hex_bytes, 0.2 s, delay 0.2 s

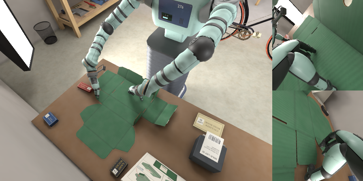R -274 746 482, -9 97 -23, 28 -20 -94, 31, tips 13 9 91, 13 70 92, 5 37 62. L -41 751 468, 0 100 0, 80 0 -59, 63, tips 13 12 102, 13 -90 103, 5 -37 62. Base. Camera 761, -4 83 56, 100 5 0

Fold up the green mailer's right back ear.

83B84680C8008008009B880080080080080080080080080080080080080080080066B8028147F47F380A7FC800800800800800800
